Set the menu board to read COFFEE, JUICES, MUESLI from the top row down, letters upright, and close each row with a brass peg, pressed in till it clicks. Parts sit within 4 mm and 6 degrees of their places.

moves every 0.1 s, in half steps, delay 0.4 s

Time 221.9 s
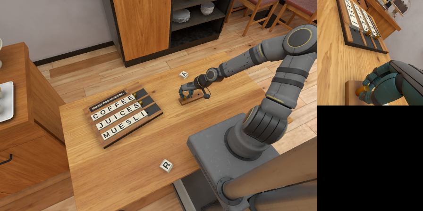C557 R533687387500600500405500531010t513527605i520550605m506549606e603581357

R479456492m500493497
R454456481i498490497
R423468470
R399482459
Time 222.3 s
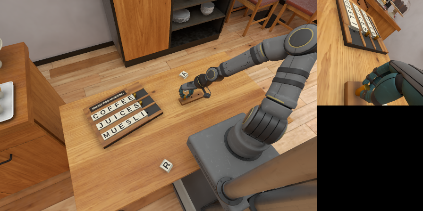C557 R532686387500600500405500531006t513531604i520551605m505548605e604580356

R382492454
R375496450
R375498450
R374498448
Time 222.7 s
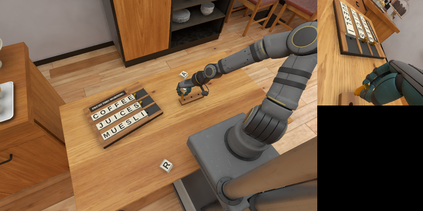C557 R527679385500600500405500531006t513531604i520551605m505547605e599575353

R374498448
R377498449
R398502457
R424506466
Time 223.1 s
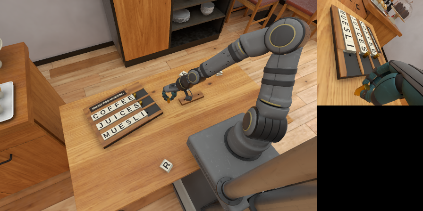C557 R507678377500600500405500531006t513531604i521551605m505547605e580571352

R456504480
R478502490
hold
Rt500514495i498489496m500494498
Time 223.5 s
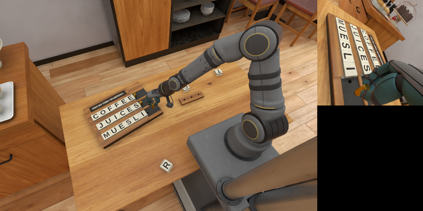C557 R488679369500600500405500532006t513531604i521551605m505547605e561571347

hold
hold
R505510503499500504500
R506518504501500508500
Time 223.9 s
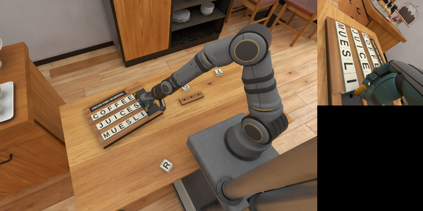C557 R482679366500600500405500531006t513531604i521551605m505547605e556572345

R506522504501500508500
R503520503e507518529
R503516501
R503512501
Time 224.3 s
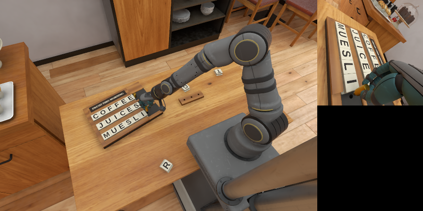C557 R482679366500600500405500531006t512531604i521551605m505547605e556572345

R503510501
R501510502
R501510502
R502510499
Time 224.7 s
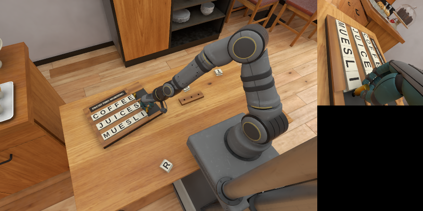C557 R482683367496600500405496531006t512531604i521550605m505547605e557575350

hold
hold
hold
hold
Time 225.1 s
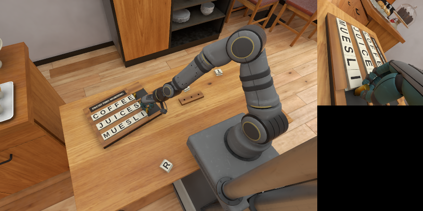C557 R482685367496600501405496531006t512531604i521550605m505547605e556576351

R502508499
R503514501
R503518501
R502522499
R502520499
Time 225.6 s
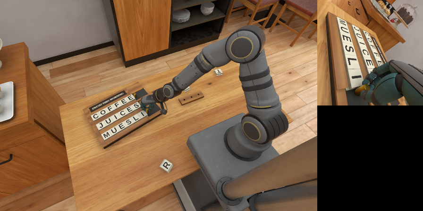C557 R483685367496600501405496531006t512531604i521550605m505547605e556577352

R502516499t502515495i497489496
hold
hold
R503508501
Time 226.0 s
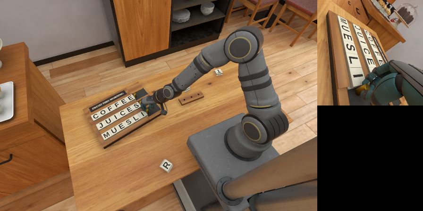C557 R483687367496600501405496531006t512531604i521550605m505547605e556578353

R503502501
R503498501
R503494501
hold
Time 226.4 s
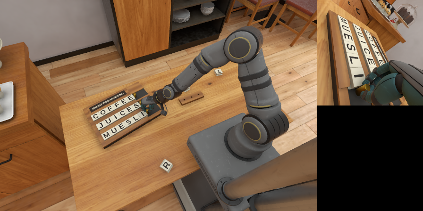C557 R483687367496600501405495531006t512530604i520550605m505546605e555578353

hold
hold
Rt503511496i498492497m500496498
Rt501504499i499497499m500499499
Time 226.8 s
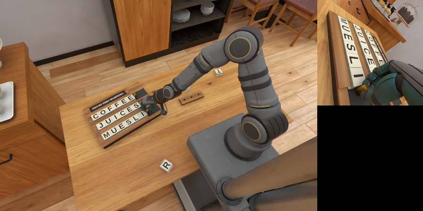C557 R483687367496600501405496531006t512530604i520550605m505547605e556578353

R503498501t500499500i500501500m500501500
Rt500499500i500501500m500502500
Rt500498500i500502500m500502500
R500500500t500498500i500502500m500503500
Rt500494500i500505500m500507500
Rt500493500i500508500m500509500
Rt501494500i500505500
Ri499501500
hold
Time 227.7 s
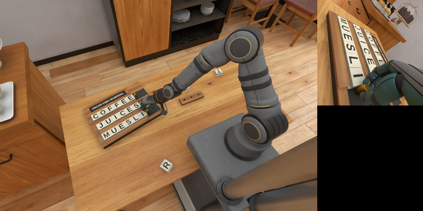C557 R483687367496600501405496531012t512527605i521554606m505550605e556578353

hold
hold
hold
hold
hold
